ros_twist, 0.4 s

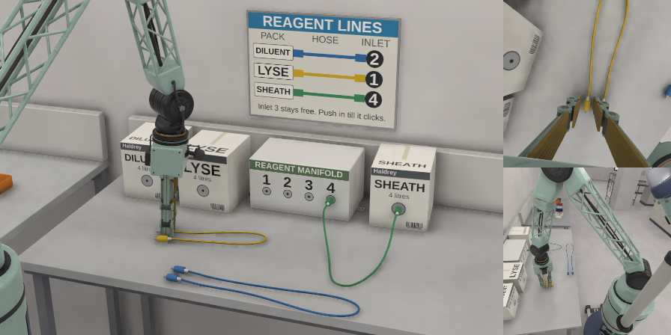R 569 232 927, -7 5 -100, -51 -86 0, 31. Base. Camera -118 -1606 1909, 42 82 -39, 89 -46 -2

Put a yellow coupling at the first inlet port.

twist: {linear: {x: 0.000, y: 0.000, z: -0.001}, angular: {x: 0.00, y: 0.00, z: 0.00}}
gripper: {position: 0.000}
cmd_vel: {linear: {x: 0.000, y: 0.000}, angular: {z: 0.000}}
